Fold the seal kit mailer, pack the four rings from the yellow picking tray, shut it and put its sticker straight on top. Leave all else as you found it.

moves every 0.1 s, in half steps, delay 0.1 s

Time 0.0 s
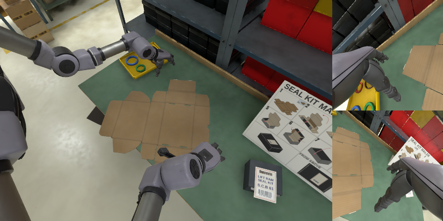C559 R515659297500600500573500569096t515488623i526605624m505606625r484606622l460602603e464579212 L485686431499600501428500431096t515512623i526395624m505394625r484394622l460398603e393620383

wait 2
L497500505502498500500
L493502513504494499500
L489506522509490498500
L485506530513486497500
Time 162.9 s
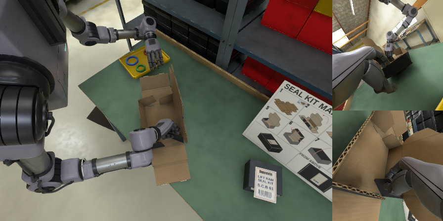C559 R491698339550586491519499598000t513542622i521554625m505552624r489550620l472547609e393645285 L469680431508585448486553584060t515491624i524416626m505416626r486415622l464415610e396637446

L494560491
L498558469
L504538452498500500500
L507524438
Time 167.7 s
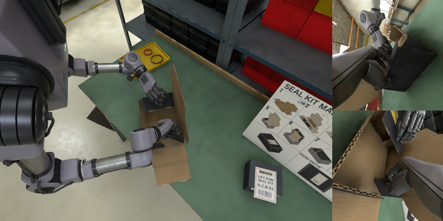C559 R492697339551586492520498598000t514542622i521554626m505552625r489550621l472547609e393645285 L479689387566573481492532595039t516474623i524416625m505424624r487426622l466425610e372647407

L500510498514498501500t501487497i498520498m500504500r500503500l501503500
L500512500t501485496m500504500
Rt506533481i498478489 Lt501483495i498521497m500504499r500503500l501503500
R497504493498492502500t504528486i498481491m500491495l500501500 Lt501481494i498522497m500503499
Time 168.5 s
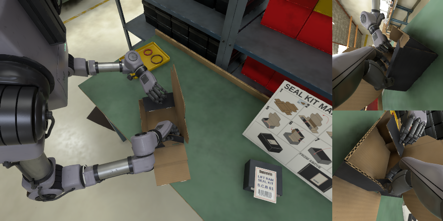C559 R491697335552586498505499600000t514541623i521554625m505552625r489550621l472548609e397645278 L479688387566573484491529595034t516473623i524417626m505431623r487430622l467429610e372647407

R497506477498476498500t503518493i499489496 Lt502476492r500501500
R499506475499478496500t502517493i499490496 Lt502475491i498527495r500501500
R499506477500480492500 Lt503474491i498528495m500502500
R499508484501486486500i499492496m500494497 Lt503473490i498529495r500501500l500501500
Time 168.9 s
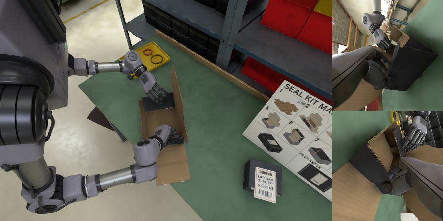C559 R490697332554584506489500599000t513540623i521553625m505552625r489552621l472548609e399645271 L479688387566573484491529595033t515472623i524417626m505433623r487431622l467431610e372647407

R498508491502494480500 Lt503472489i497530494m500502499
R495508495503498478500t503517494i499492497 Lt503472489i497530494m500503499r500502500l500502500
R495506497503498476500 Lt503471488
R497506497503500476500 Lt503470487i497531493
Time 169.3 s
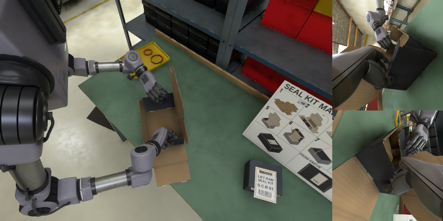C559 R490697331567573511484500599000t513540623i521553625m505553625r489552622l472548609e394643270 L479688387566573484491529595028t516470623i524418626m505436622r487433622l468432610e372647407

R497508497503500476500i499492497 Lt503469487i497532493m500502500r500502500l500501500
R497508497503500476500 Lt504468486i497533493
R497508495503500476500 Lt504467485i497534492m500502500
R497506495502502482500 Lt504466483i497535491m500502499l500501500
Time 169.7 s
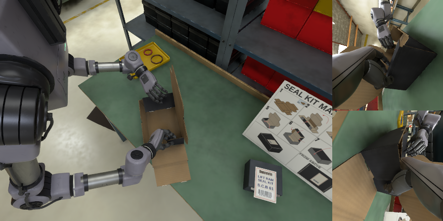C559 R490698331579560513483500599000t513540623i521553625m505553625r489552622l472548609e388641275 L479688387566573484491529595026t515469623i524418626m505438622r488435622l468433610e372647407

hold
hold
Rt504517493i499493498r500495497
hold
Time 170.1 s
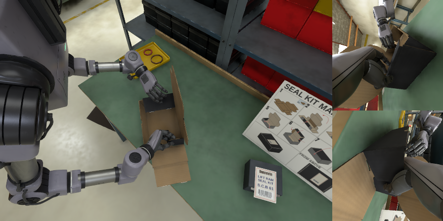C559 R490698330581558513484500599000t513540623i521553625m505553625r489552621l472548609e387641277 L479688387566573484491529595022t515466622i524419626m505440621r488435622l468434610e372647407

Lt504471487i497534492r500501500l500501500
R499508496501500496500t504514494i500494497m500494497r500496498 L498512498505502505500t502483494i498526495m500495502r500497500l499497500
R499512494501500494500t504513495 L498512498502504509500t500504500i499512498m500487503r499490500l498490500
R499514494501500494500i500495498m500495497 L498512500502506511500t500518502i500502499m500482503r499489500l498488500
R499514494499502494500t504513496i500496499 L496512499500506508500t500520502m500486502r499489500l498489500
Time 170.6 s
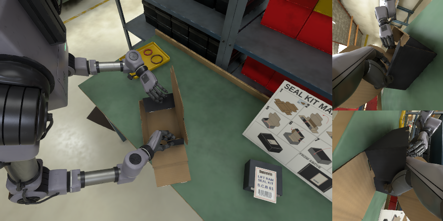C559 R490698330582556513484500599000t513540623i521553625m505553625r489552621l472548609e386641278 L479688387564575482492530595026t515468623i523420626m505435623r487432622l467431610e373647408

R499514496t504512496r500496498 L494512501500506508500t500519502
Ri499493497m500496498r500499500 L494510501498506510500t500507500
R498512498500500498500 L496508501498506510500t499500500
L494506501498506510500t500497500
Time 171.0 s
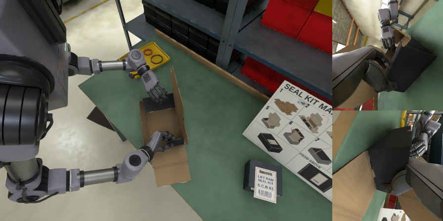C559 R490699329583554513485501599000t513539623i521552625m505553625r489553621l472548609e386640278 L479689386558578476494533594053t515488624i524419625m505421625r486421622l465420610e377648410

Rr500498499 L494506501496506509500i500503500
L495504503496506507500
L495504503496506507500
L496502501494504509500i500503500
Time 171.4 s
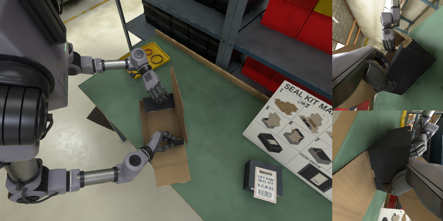C559 R490699329583554513485500599000t513539623i521552625m505553625r489553622l472548609e386641278 L479689386553580471495536593050t515486625i524420625m505421625r486421622l465420610e379648411

L498502502494504509500i500503500
L498502502494506507500
L498502502494506507500
L498500500494504507500
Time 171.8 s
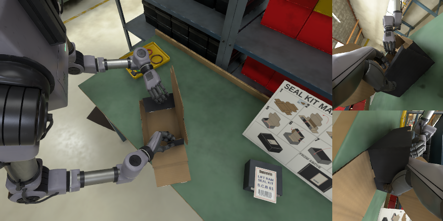C559 R490699329583554513485500599000t513539623i521552625m505553625r489553621l472548609e386641278 L478690386547581465496541591050t515486625i523421625m505421625r486421622l465420610e382649412

L498500500496504509500
L498502502494506511500t500502500i500499500m500498500r500497500l500498500
L498502502488508516500t500505500i500495500m500495500r499494500l499495500
L498504502483508521500i501495500m500495500
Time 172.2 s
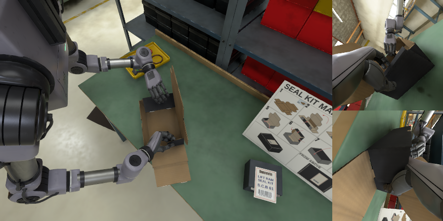C559 R490699329583555513485500599000t513539623i521552625m505553625r489553621l472548609e386641278 L478690386540582459497545589051t515486625i523421625m505420625r486420622l465419610e387649414

L498504500482510527500i500495500
L496506499482510529500i500497500
L498506500480510528500i500498500
R498512500 L498506500480510526500
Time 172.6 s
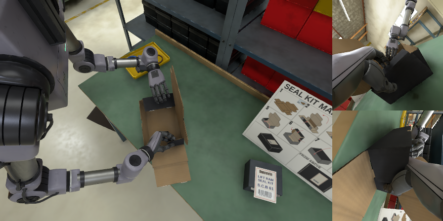C559 R490699329583555513485500599000t513539623i521552625m505553625r489553621l472548609e386641278 L477690385523582447494555583060t515490625i524415625m505416625r486415622l464415610e394649415

R500514500500500500500 L498502500491506514500
R500516500499500504500 L496502499499502506500i500501500
R502518500499498504500
R502518500499498504500
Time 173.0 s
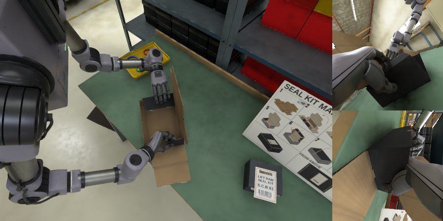C559 R490700329581557512485501599000t513539623i521552625m505553625r489553621l472548609e388641277 L476691385510579439490561578061t515491625i524415625m505415625r486415622l464415610e400649415

R502518500499500504500 Li500501500
R502520500499500504500
R502520500499500504500
R504522499501500506500 Li500501500
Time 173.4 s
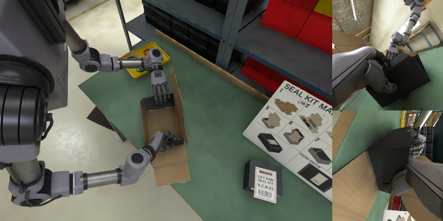C559 R491701329578561512484501599000t512539623i521552624m505552624r489552621l471550610e390642276 L476691385510579440490561578061t515491625i524415625m505415625r486415622l464415610e400649415

R504520499501500506500
R504520499499500506500
R502520500499500504500 Li500502500
R502518500501500504500 Lm500501500
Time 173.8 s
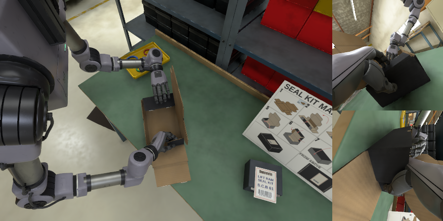C559 R492703329574566511484501599000t513538624i521552624m505552624r489552621l471551610e392643274 L476691385510579440490561578061t515491625i524415625m505415625r486415622l464415610e400649415

hold
hold
L500500500502500500500l500499500
L501502496513498499500t500499500r500503500l500502500
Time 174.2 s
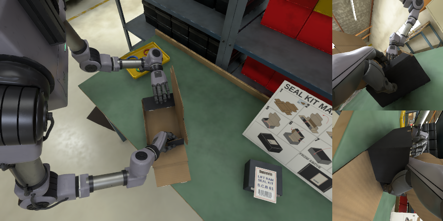C559 R492703330572568511484501599000t513538624i521552624m505552624r489552621l471551610e393643274 L476691385510579440490561579060t515491625i524416625m505415625r486415622l464415610e400649415

L500504492526496495500t500493500i500504500m500502500r501506500l501506500
L500510492529496488500
L501512494528496484500t500493499i500504500m500502500r500504500l501504499
L500514498528496484500t500494499i500505500m500503500r500504500l501503500
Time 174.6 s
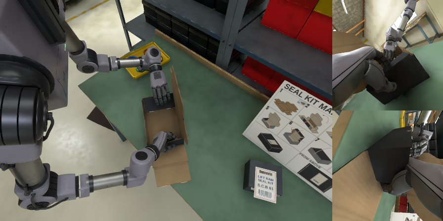C559 R492703330572568511484500599000t513538624i521552624m505552624r489552621l471551610e393643274 L477692384516588455491547588053t515485625i524418625m505417625r486421622l465421610e394650413

L500514498527496481500i500505500m500504500r500504500l501503500
L502514498525496481500t500496500i500505500m500504500r500504500l501504500
L502512500523494480500t500496500i500505500m500504500r500504500l501504500
L503512503521494478500t500496500i500505500m500504500
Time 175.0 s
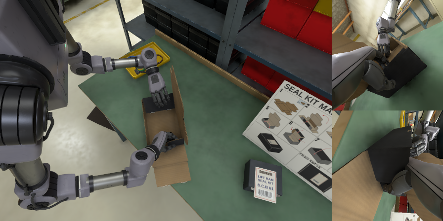C559 R492703330572568511484500599000t513538624i521552624m505552624r489552621l471551610e393643274 L478695385530592473494530595044t515480624i523421625m505421625r487425622l466425610e388650410

L503512503521494478500t500496500i500505500r500503500l501503500
L504510501521492478500t500497500i500506500m500503500r500503500l501503500
L503510503522492476500t500497500m500503500r500504500l501503500
L502510502518492475500t500497499i500506499m500503499l501503500
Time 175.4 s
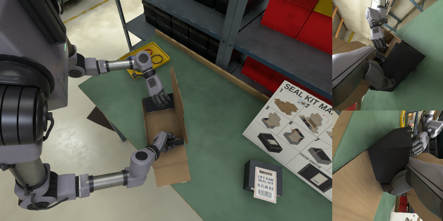C559 R492703330572568511484500599000t513538624i521552624m505552624r489552621l471551610e393643274 L480697386546588490492515599036t515476624i523425625m505425625r487429622l467428610e381649406

L503508505516492475500t500496499i500506499m500503499r500503500l501503500
L503508505516492473500t500495499i499506499m500503500r500503500
L503508505514492472500t500495499i500506499m500503500
L503508505514492474500t500495499i499507499l500501500
